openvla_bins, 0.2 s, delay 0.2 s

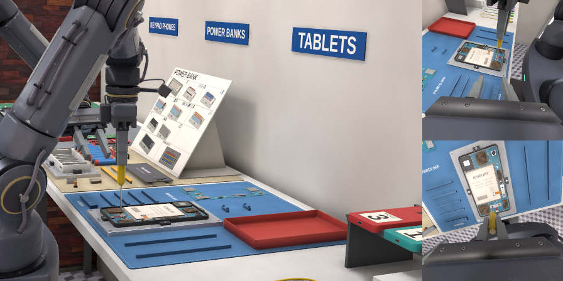R -187 37 1466, -4 98 18, 23 19 -96, 15. L -261 28 1605, 42 75 -51, -82 7 -56, 40. Base. Camera 1301, 4 -98 -18

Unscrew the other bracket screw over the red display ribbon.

131 128 125 125 213 144 0 128 128 128 128 128 128 92 128 128 128
